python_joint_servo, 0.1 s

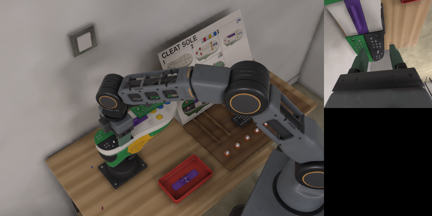R joints -18 38 74 -1 66 -53, 588 166 246, 4 -1 -100, -94 33 -4, 54. Torso joints 516. Camera 141 633 1118, 34 -54 -77, -85 -52 -1
arm.servo_j([-0.311, 0.663, 1.285, -0.021, 1.159, -0.916])
arm.gripper.move(0.054)
torso.move(0.516)

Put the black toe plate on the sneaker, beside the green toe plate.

arm.servo_j([-0.270, 0.508, 1.497, -0.020, 1.103, -0.955])
arm.gripper.move(0.057)
